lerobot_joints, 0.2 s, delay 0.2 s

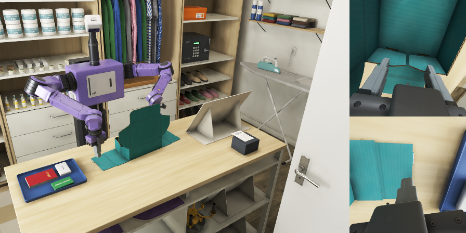R joints 117 43 47 94 -51 -76 49, 545 -256 64, 4 0 -100, 20 -98 1, 0. L joints 104 30 68 89 -51 -90 -7, 537 117 83, 0 0 -100, -100 -2 0, 68. Torso joints 743. Base. Camera 1768 -795 923, -68 59 -44, 64 77 4
{"right_j1.pos": 116.8, "right_j2.pos": 43.5, "right_j3.pos": 47.0, "right_j4.pos": 94.0, "right_j5.pos": -51.3, "right_j6.pos": -76.0, "right_j7.pos": 49.5, "right_grip.pos": 0, "left_j1.pos": 103.9, "left_j2.pos": 30.2, "left_j3.pos": 68.2, "left_j4.pos": 89.3, "left_j5.pos": -50.6, "left_j6.pos": -90.3, "left_j7.pos": -6.8, "left_grip.pos": 72, "t1.pos": 742.7, "forward.pos": 0.0, "left.pos": 0.0, "turn_left.pos": 0.0}

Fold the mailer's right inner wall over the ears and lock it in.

{"right_j1.pos": 112.3, "right_j2.pos": 42.8, "right_j3.pos": 43.4, "right_j4.pos": 89.2, "right_j5.pos": -51.3, "right_j6.pos": -71.2, "right_j7.pos": 53.3, "right_grip.pos": 0, "left_j1.pos": 103.1, "left_j2.pos": 30.1, "left_j3.pos": 67.9, "left_j4.pos": 89.2, "left_j5.pos": -51.3, "left_j6.pos": -89.6, "left_j7.pos": -7.1, "left_grip.pos": 73, "t1.pos": 741.6, "forward.pos": 0.0, "left.pos": 0.0, "turn_left.pos": 0.0}
